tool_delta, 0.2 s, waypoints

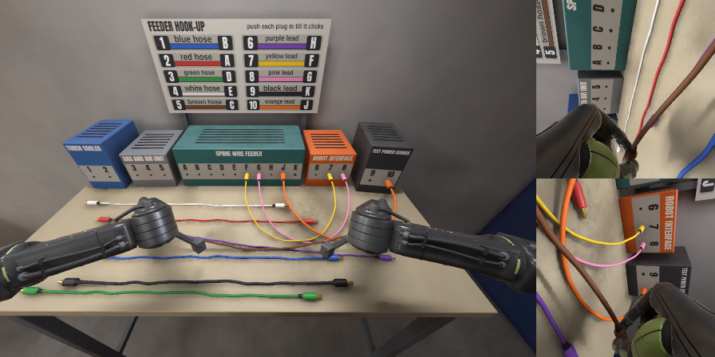R 299 437 334, 70 71 4, -4 -2 100, 3, tips 14 33 125, 16 59 126, 7 44 68, -10 40 60, -21 40 54. L -326 436 338, -70 71 1, -1 1 -100, 4, tips 15 -33 123, 16 -59 124, 7 -45 63, -10 -42 56, -22 -42 51. Base. Camera 516, 0 62 79, 100 0 0

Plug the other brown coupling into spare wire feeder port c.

R484501477500500500497t502516495i502484494m500500497r500501498l500501498 L484499476500500500496t502489497i501508497m500500500r500500500l501501500 B500500500
